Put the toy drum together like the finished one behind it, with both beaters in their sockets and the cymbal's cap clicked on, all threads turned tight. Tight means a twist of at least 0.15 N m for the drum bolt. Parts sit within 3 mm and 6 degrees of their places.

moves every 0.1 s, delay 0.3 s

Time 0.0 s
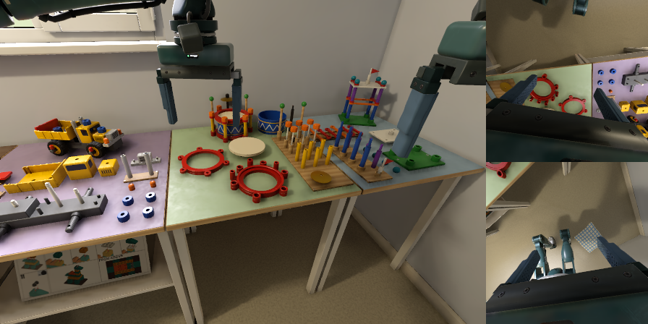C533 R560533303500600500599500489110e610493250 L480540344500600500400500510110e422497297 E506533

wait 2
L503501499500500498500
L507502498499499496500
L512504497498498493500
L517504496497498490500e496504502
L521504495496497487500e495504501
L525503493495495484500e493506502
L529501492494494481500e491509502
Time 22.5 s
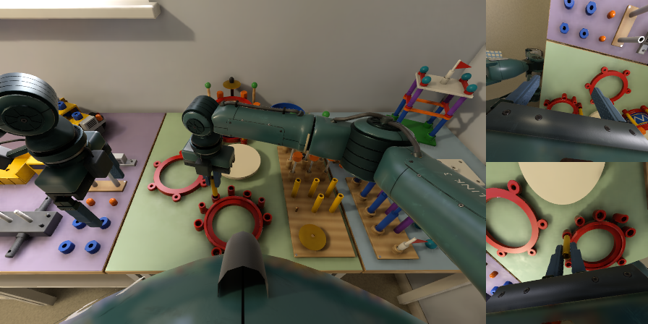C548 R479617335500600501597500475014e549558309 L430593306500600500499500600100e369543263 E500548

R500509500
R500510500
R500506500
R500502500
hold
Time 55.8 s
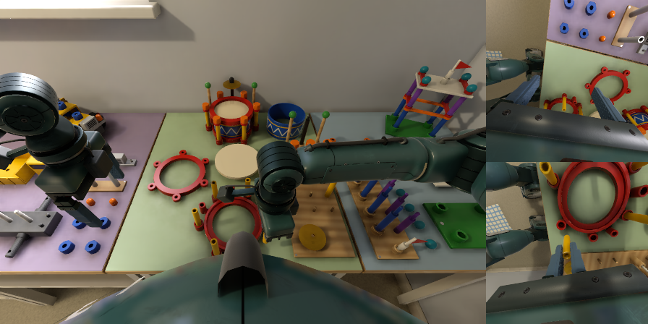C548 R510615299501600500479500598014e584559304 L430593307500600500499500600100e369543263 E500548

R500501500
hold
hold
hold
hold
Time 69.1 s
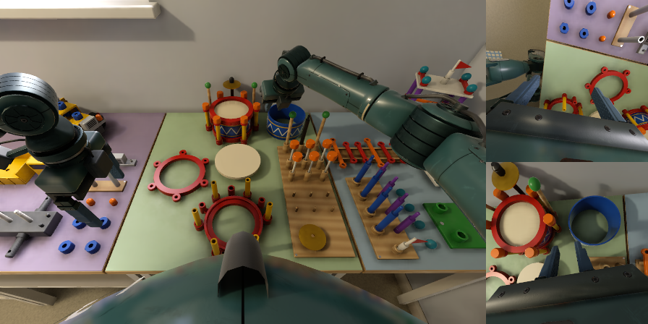C548 R522601399491587549598500518030e568553310 L430593307500600500499500600100e369543263 E500548

B540500500
B531500499
B515500499
hold
hold
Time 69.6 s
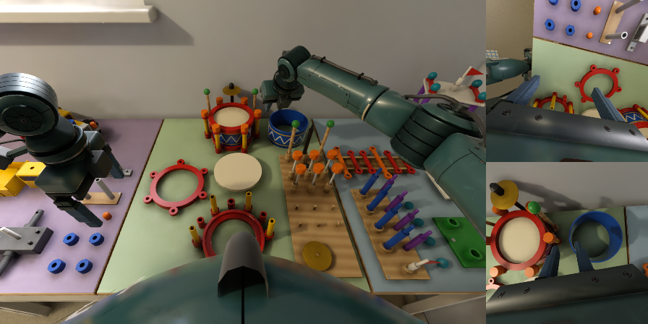C548 R523601399491587549598500518030e569553309 L430593306500600500499500600100e369542262 E500548

hold
hold
hold
hold
R500510500
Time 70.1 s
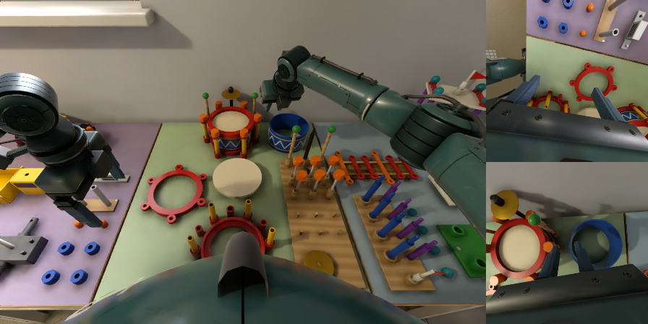C548 R522601399491587549598500518030e568553310 L430593307500600500499500600100e369543263 E500548

R499521500
R499528501
R499529501
R499521500
R500511500
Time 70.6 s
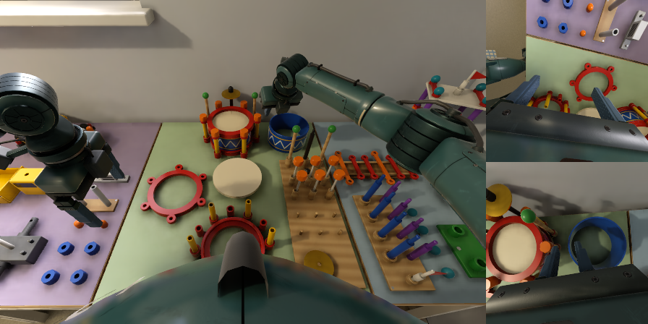C548 R522607399491587549598500518030e568555309 L430593306500600500499500600100e369543263 E500548

R500504500
hold
hold
hold
hold
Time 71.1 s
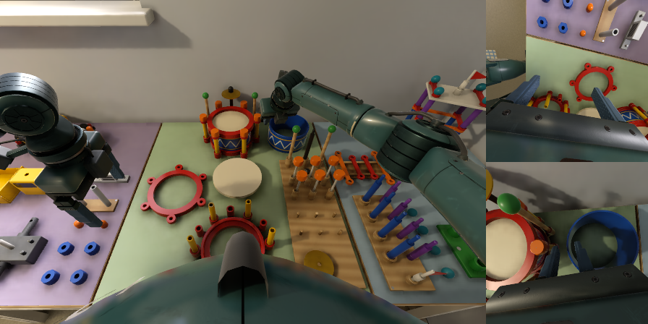C548 R522615399491587549598500518030e565559308 L430593307500600500499500600100e369543263 E500548

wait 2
R500507500
R500515501
R500518501
R500516500
R500515500
R500515500
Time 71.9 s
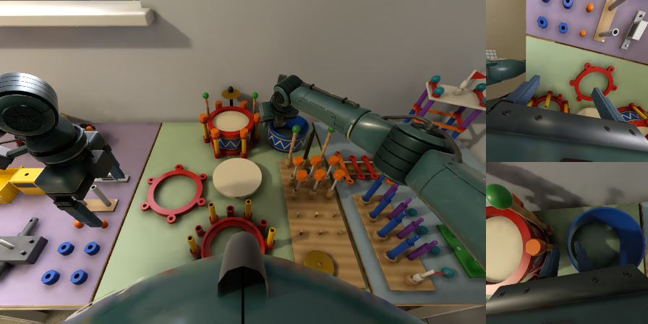C548 R522619399491587549598500518030e564560308 L430593306500600500499500600100e369543263 E500548

R500508500
hold
R500500500
hold
hold
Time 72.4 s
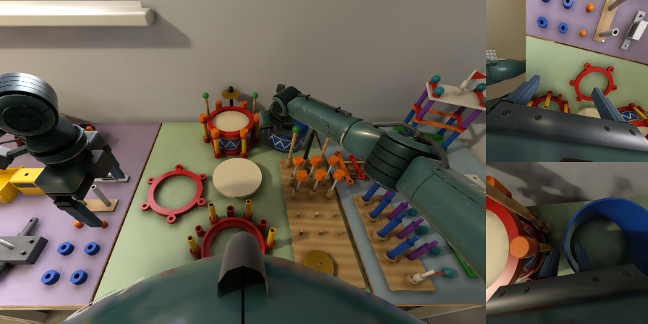C548 R522625399491587549598500518030e561564307 L430593306500600500499500600100e369543263 E500548

hold
R500500500500500499470
hold
R500500500500500500500
hold
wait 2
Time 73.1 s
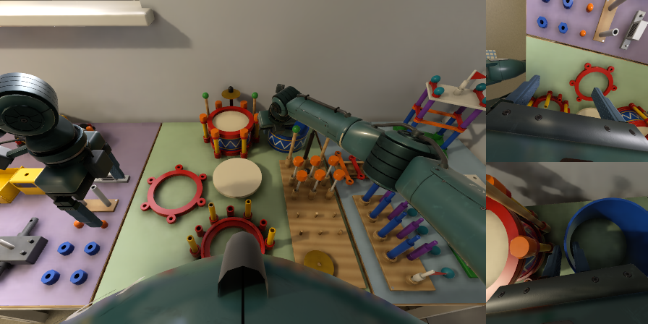C548 R522625400492587549598499518018e561564307 L430593307500600500499500600100e369543263 E500548

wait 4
R500497500
R500491500
R500477500
R500459500e513480506
R500446500
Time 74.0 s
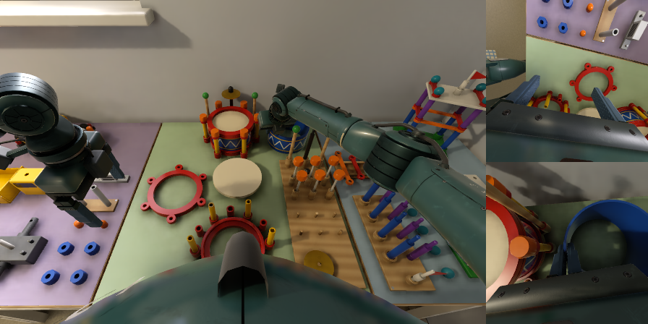C548 R522625399491587549598499518005e561563307 L430593306500600500499500600100e369543263 E500548

R500444500
R499445499
R499445498
R495449490500499500500
R488457477500497500500e514481500
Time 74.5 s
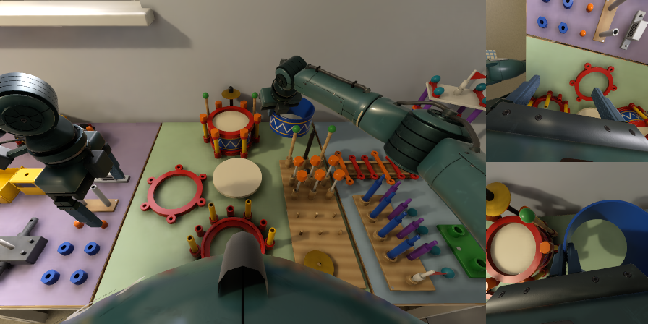C548 R522601399491587549598499518005e568551310 L430593306500600500499500600100e369543263 E500548

R482470465500496500500e517489498
R478486457499496500500e517496496
R475496452499495500500
R474500450499495500500
R474501449500495500500
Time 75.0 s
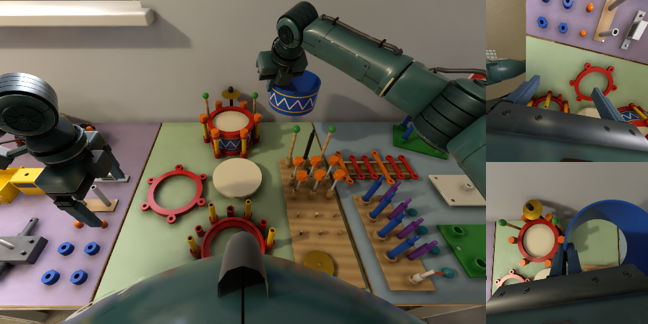C548 R517579390490586549598499521005e574544310 L430593307500600500499500600100e369543263 E500548

R474502450500495500500
R474502450499495500500
R473502449499495500500
R473501449499495500500e490500503
R474501451499495499500e487498504
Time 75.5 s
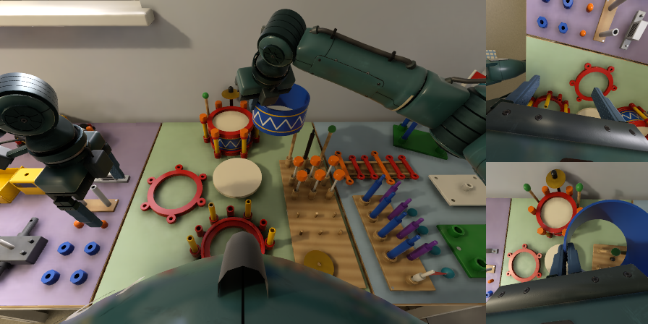C548 R504577364485586548596500530005e579546308 L430593307500600500499500600100e369543263 E500548

R474501450500495499500e482499505
R474501450500495500500
R474502450500495500500
R475503452499495500500
R478512456499496500500
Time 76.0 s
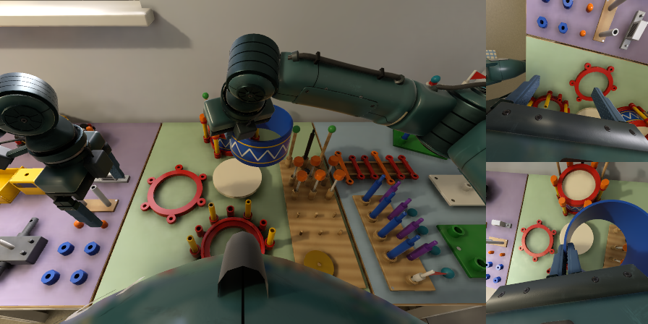C548 R490577337482587546593499538005e573546310 L430593307500600500499500600100e369543263 E500548

R482525465500497500500
R488535477500498500500
R494540488500498500500
R498533496e501514496
R500517499
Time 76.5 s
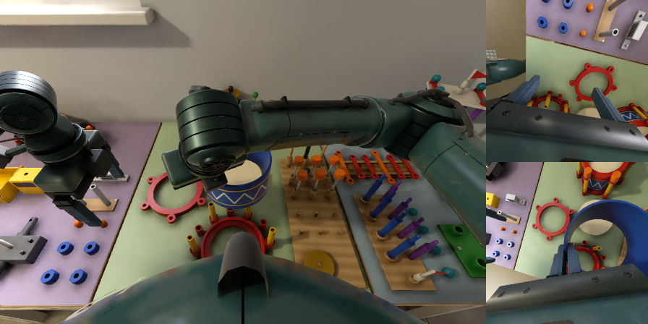C548 R478583313478587545589500545005e560550311 L430592307500600500499500600100e369542263 E500548

hold
hold
hold
B495500500
B483500500
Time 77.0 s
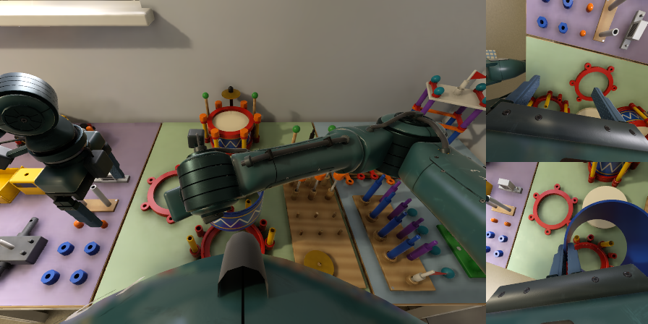C548 R476596309477587544589500547005e559557310 L430593306500600500499500600100e369543263 E500548

B468500500
B460500500
B463500500
B476500500
hold
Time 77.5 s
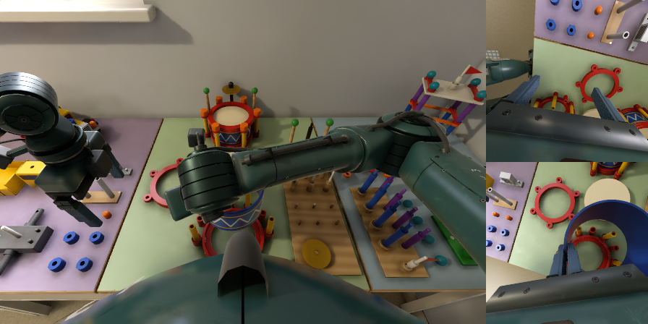C548 R476596309477587544589500547005e559557312 L430593306500600500499500600100e369543265 E500548

hold
hold
hold
hold
hold
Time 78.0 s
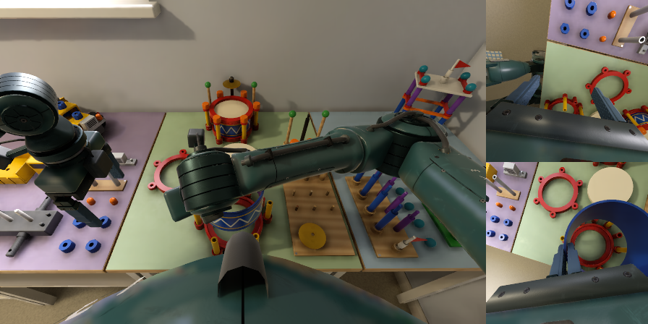C548 R476596309477587544589500547005e559557309 L430593306500600500499500600100e369542262 E500548

R500517500
R500535500
R501545501
R500545501
R500532500e501513495
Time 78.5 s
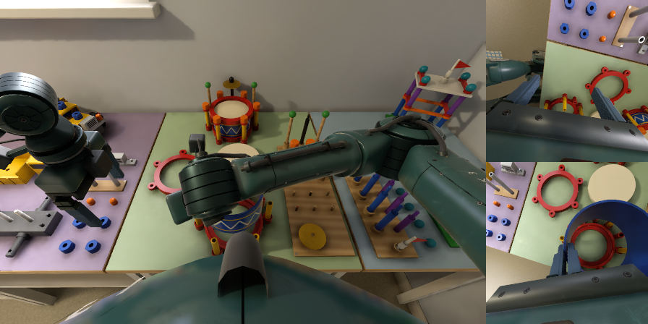C548 R476601309477587544589500547005e559558309 L430593307500600500499500600100e369543263 E500548

R501514500
R501504500
hold
hold
hold
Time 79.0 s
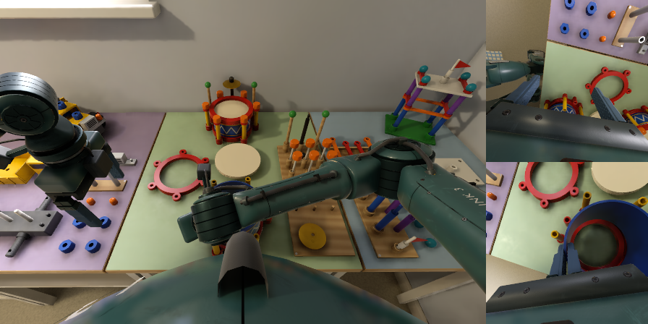C548 R476617310477587544589500547005e561567306 L430593306500600500499500600100e369543263 E500548

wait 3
R499502502
R499505504501500500500
R500507503
R500508501
R500508500
R500507499
R500504499
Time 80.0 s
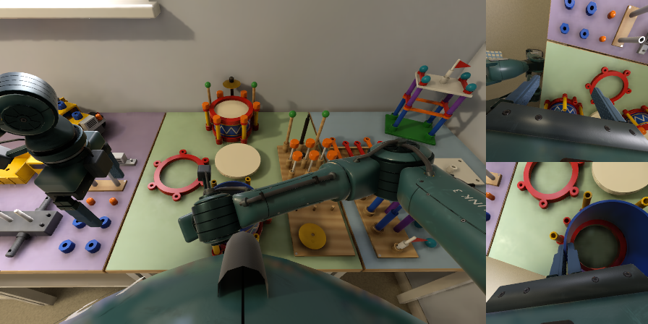C548 R476619311477586545588500547005e561567306 L430593306500600500499500600100e369543263 E500548

hold
hold
hold
R500501501500500500524
hold
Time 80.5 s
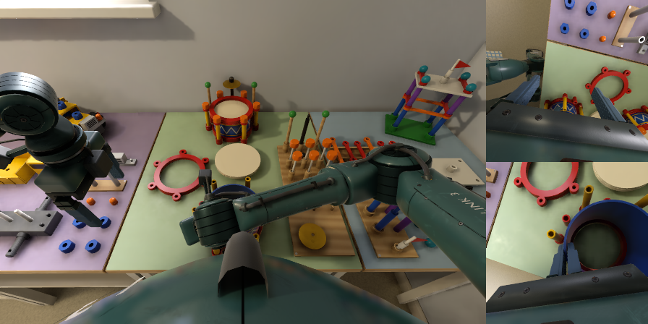C548 R476622311477586545589500547005e561569305 L430593307500600500499500600100e369543263 E500548

hold
hold
hold
hold
hold
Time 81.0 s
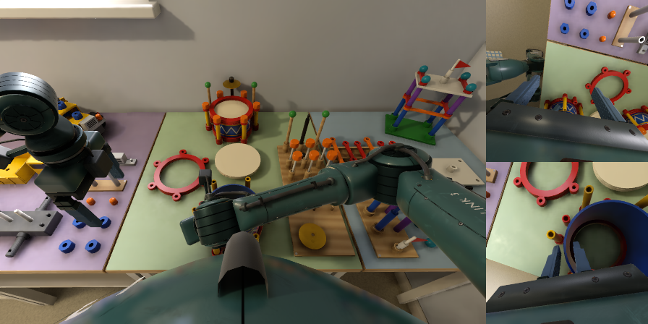C548 R476622311477586545588500547029e561569305 L430593306500600500499500600100e369543263 E500548

hold
R500494500
R500486500
R500480500
R501479499
R500483500e500488505
R500492500e500493503
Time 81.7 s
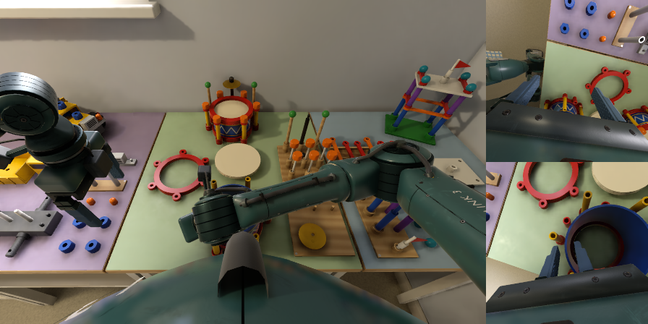C548 R476618311477586545589500547029e561568306 L430593307500600500499500600100e369543263 E500548

hold
hold
hold
R507491513498493497540 L512504516500499500495
R515484526496486494540 L523509532
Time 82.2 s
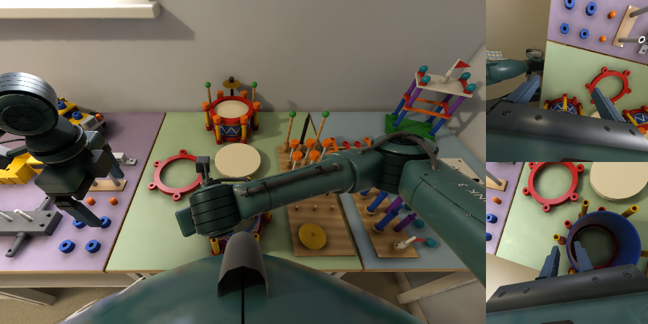C548 R476613311477586545588500547029e561564307 L430593306500600500499500600100e369543263 E500548

R521488536495481492540 L530515539500499500500
R523496539495478491540 L530518539500498500500
R525500542495477491540 L530520540500498500500
R525501542495477491535 L531521541500498500500
R526501542495476490500 L531522541
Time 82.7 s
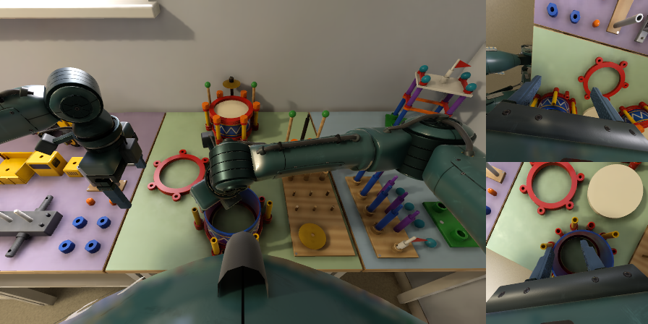C548 R483608322477591535576495565056e568557308 L440597319500600500498500600095e376546275 E500548

R526500541495476490500e501485502 L530521541501498500500e536508529
R525500541495477491500 L529521541e538505527
R525500541495477490500 L530520541501498500500e542507525
R526501541495476490500 L530521541
R526502541496476490500 L530521541501498500500
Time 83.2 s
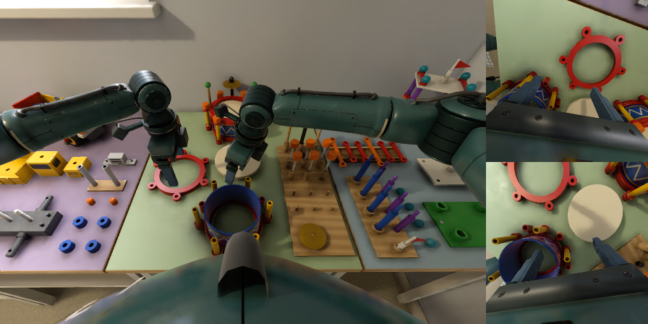C548 R497609345482597516541492591095e576549309 L456609341500600499494501600095e395553294 E500548

R524509538496479491500 L529521540501498500500
R521517534497482492500 L527521537
R515529522498488495500 L517517523
R508534511500493497500 L506510509
R503526504 L500504502
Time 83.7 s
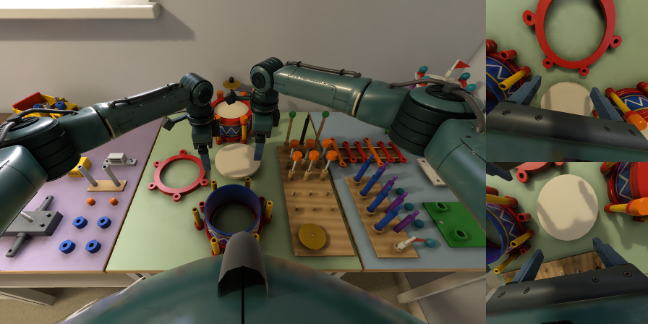C548 R510612366496600502500498600095e565547311 L472620363500600499491501600095e420557306 E500548

R500513502
R501505501 L500500500500499500500
hold
hold
hold
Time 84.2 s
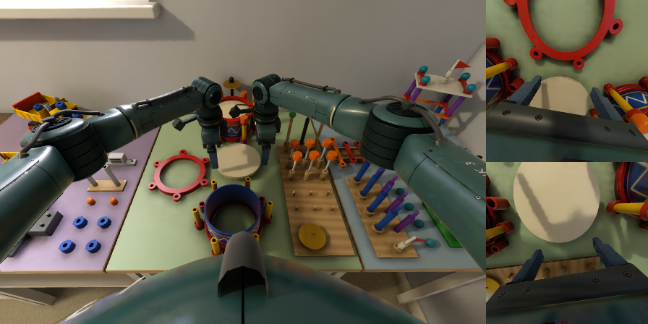C548 R513624371499600500490500600095e555553311 L475624367500600500491500600095e430558308 E500548

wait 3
R499510500499500499500 L498510499
R499520500 L496520498
R498523499 L497523499499500500500
R500518500 L499518500
R501510500 L500510500
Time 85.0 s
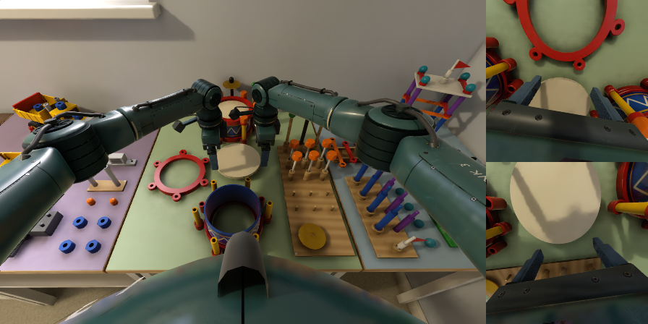C548 R513626371500600500490500600095e554554311 L475627367500600500490500600095e430559308 E500548

R500503500 L499504499
R499500500
L500500500
hold
hold
